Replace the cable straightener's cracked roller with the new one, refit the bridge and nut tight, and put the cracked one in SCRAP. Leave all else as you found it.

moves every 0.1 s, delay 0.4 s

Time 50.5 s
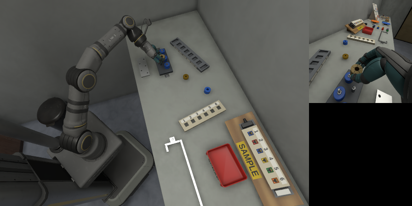C564 R491659388556582515526500403024t513518605i518554606m504554605e415623339

R539499451500508500500
R539499451500509500500
R537499450500509500500
R536500448500509500500
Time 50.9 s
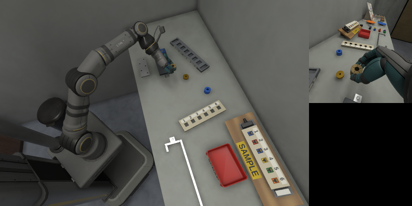C564 R505658370557582510517500401024t513518605i518554606m504554605e420618332

R533500447500508500500
R531500445500508500500
R527500444500509500500
R525500443500509500500
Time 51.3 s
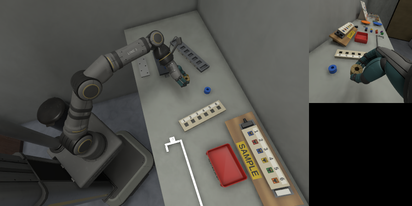C564 R518658351557582503505500400024t513518605i518554606m504554605e425617328

R522500442500509500500
R520499441499509500500
R517499440499510500500
R515500440500509500500
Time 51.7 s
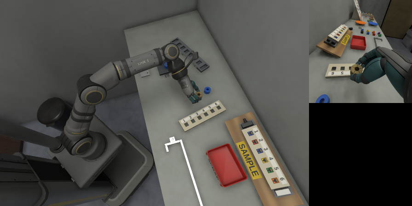C564 R529658330557582497494500400024t513518605i518554606m504554605e431618323

R513500440500509500500
R512500440500509500500
R513502440500509500500
R514505441500508500500
